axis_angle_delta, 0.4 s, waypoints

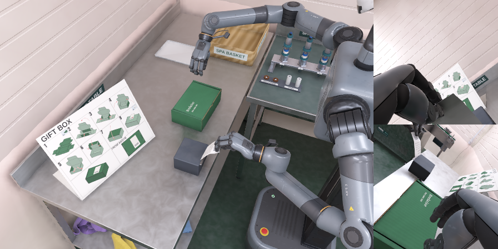R 649 -178 180, 0 1 -100, 9 100 1, 30, tips 17 23 123, 26 70 125, 6 70 125, -15 71 121. L 430 213 171, 79 1 -62, -62 0 -79, 0, tips 16 -39 124, 24 -50 125, 6 -52 125, -13 -49 120. Base. Camera 262 949 1099, 26 -62 -74, -93 -38 0

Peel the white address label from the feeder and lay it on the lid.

right position: 0.0 0.0 0.0; rotation: 0.66 0.48 -0.58 0.4; thumb: 0.0 0.0 0.0; index: 0.0 0.0 0.0; middle: 0.0 0.0 0.0; ring: 0.0 0.0 0.0
left position: -0.2 0.0 0.4; rotation: -0.36 0.50 -0.79 0.5; gripper: 0.0; thumb: 0.2 -1.1 -0.3; index: -0.1 0.8 -0.3; middle: 0.0 0.4 -0.2; ring: 0.0 0.0 0.0
base: 0.0 0.0 0.0
